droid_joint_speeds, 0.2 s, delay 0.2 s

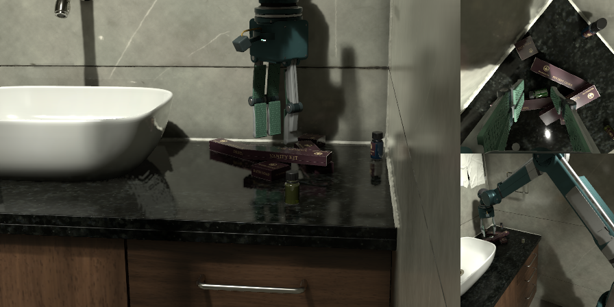R joints -24 50 121 0 90 28, 966 417 58, 0 0 -100, -7 -100 0, 66. Torso joints 116. Camera 45 -712 400, 56 79 -26, 81 -58 -2

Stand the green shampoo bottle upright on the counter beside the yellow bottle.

[0.01, 0.02, 0.04, 0.00, 0.00, -0.01, 0.60, 0.000]
